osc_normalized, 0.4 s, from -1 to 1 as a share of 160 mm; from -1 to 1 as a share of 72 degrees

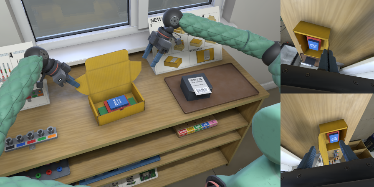R 760 81 196, -12 54 -84, -99 -13 5, 66. L 761 421 153, -1 -57 -82, 100 6 -5, 2. Base. Camera -71 435 901, 65 -25 -72, -34 -94 1

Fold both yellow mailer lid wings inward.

[0.141, 0.186, -0.242, 0.014, 0.001, 0.000, -0.20, 0.001, 0.009, -0.005, 0.000, 0.000, 0.000, 0.99, -0.001, -0.001, -0.001]
